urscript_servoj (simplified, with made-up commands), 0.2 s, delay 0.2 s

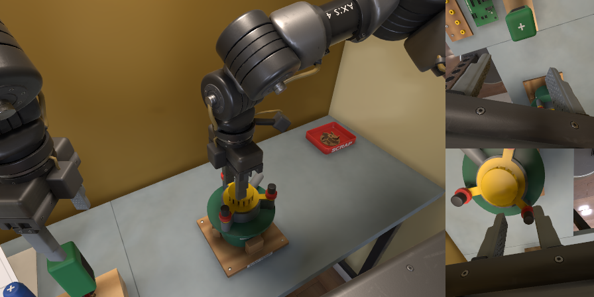R joints 128 -9 -99 95 -70 35 103, 411 72 1019, 1 0 -100, -100 -7 -1, 36. L joints 157 45 -129 123 -80 44 40, 384 347 1094, 0 0 -100, 90 -43 0, 74. Torso joints 626. Camera 70 231 1432, 71 -29 -65, -41 -91 -4
right: servoj([2.2316, -0.1498, -1.7308, 1.6641, -1.2291, 0.6173, 1.8002])
right: rq_move(172)
left: servoj([2.7470, 0.7899, -2.2454, 2.1484, -1.3909, 0.7677, 0.7023])
left: rq_move(83)
set_torso([0.626])

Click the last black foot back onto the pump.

right: servoj([2.2322, 0.0855, -1.8245, 1.7828, -1.2330, 0.6046, 1.6460])
left: servoj([2.7480, 0.7897, -2.2454, 2.1484, -1.3916, 0.7683, 0.7017])
